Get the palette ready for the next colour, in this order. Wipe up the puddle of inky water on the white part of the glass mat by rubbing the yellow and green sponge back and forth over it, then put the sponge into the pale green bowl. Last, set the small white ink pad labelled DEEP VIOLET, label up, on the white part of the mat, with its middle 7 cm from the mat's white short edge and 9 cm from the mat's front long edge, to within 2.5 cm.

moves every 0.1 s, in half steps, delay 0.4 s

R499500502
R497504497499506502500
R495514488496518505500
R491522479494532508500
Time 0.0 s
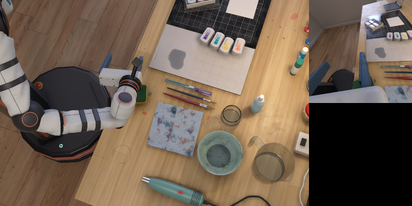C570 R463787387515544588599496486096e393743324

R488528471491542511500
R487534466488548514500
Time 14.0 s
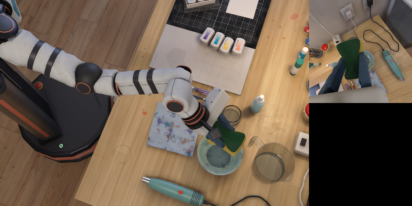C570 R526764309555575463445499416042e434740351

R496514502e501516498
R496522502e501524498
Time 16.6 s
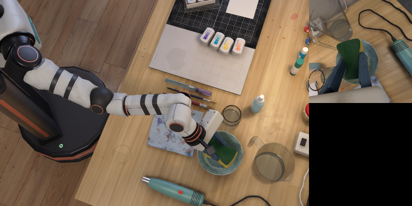C570 R526811309555575463445499416042e433785350

R497526503e503534500
R497518500e503524500
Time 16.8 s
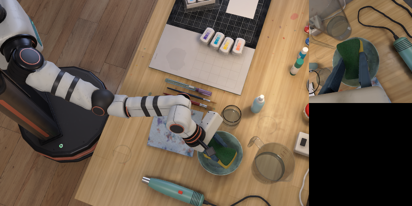C570 R526815309555575463445499416042e433789350

R497508500e503512500
hold
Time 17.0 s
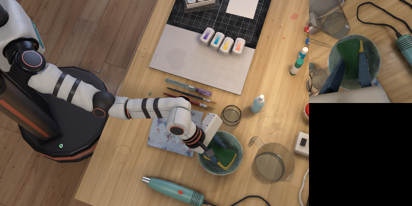C570 R526819309555575463445499416042e433794350

hold
hold
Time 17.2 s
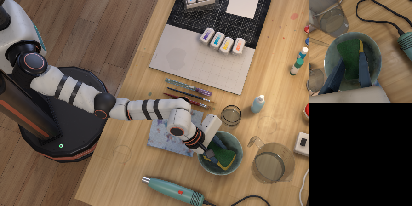C570 R526823309555575463445499416042e433798350

hold
R496500502500500500535
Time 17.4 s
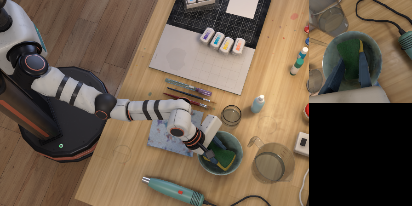C570 R526823309555575463445499416042e434800350

hold
hold
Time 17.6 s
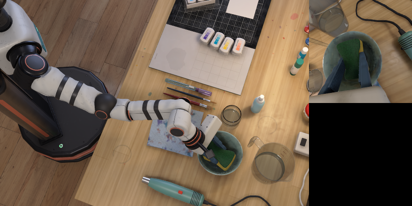C570 R526823309555575463445499416042e434800350

hold
R499498502
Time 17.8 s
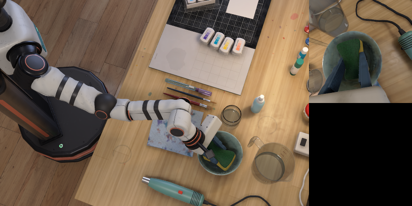C570 R526823309555575463445499416042e434800350

R499498502
R497492500
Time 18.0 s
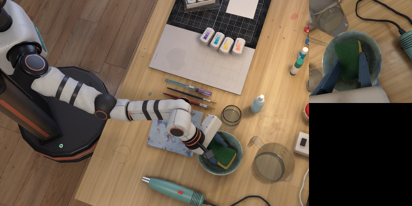C570 R526823309555575463445499416064e433800350

R494472495
R490446497
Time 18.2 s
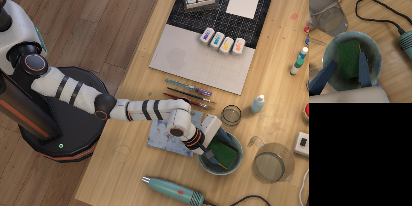C570 R526823309555575463445499416077e433800350

R493422515503500500500
R496416541504502498500
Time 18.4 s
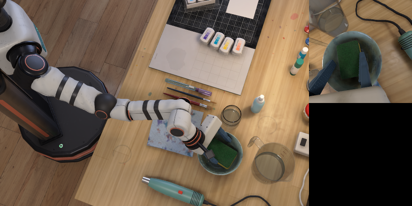C570 R526823309555575463445499416077e434800351

R497438578503502503500
R496466607502500504500
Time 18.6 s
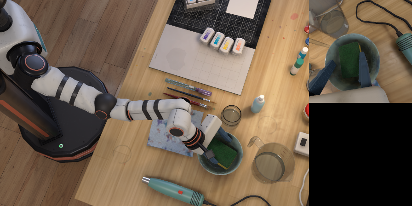C570 R525819308555575463446499416077e434799350

R496484620502498504500
R493496620500498506500
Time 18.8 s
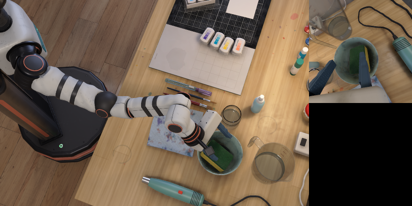C570 R525810311556575464446501416077e435795351

R493502620499496504500
R492506621500496503500
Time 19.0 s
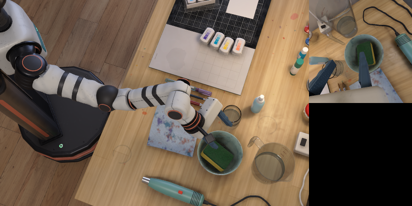C570 R525804321555576465445501416077e437793355

R487510620502496504500
R486510622500496503500
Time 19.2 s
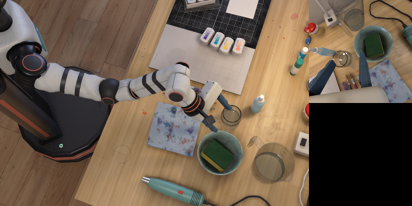C570 R525803334554577466446500416077e438795362

R484510620500496503500
R484510618502494501500
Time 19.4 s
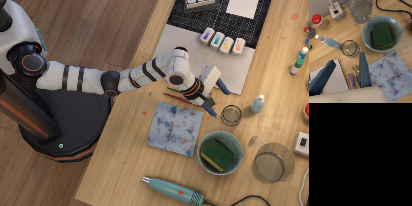C570 R524803347554577466447499415077e439797369

R481512618502494501500
R480514617502494501500
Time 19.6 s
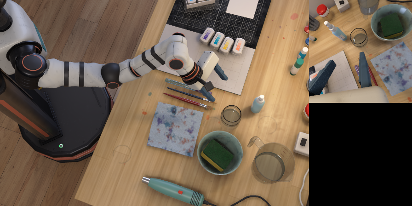C570 R524804357553578467448499414077e438798377

R480516617502492501500
R477516617502492501500
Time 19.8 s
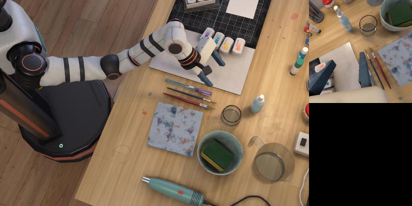C570 R522805370553579468450498414077e437798385

R477518614503492500500
R479522605503492500500
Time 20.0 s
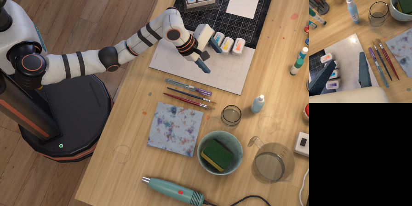C570 R521807384553579469452499412077e435798393

R485528576503494500500
R492528546501496498500
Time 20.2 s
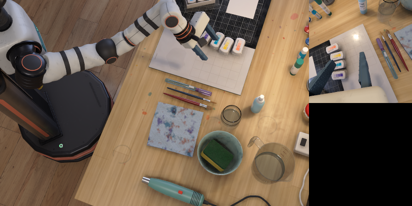C570 R518809400553580472455499411077e433798400

R498520521
hold
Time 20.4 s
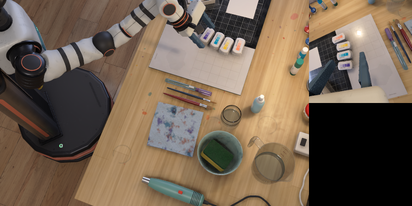C570 R517811410554580473456499410077e430796406

hold
hold
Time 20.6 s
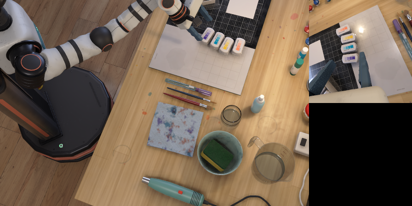C570 R515815420555580475459500409077e428795410

R497498500
hold
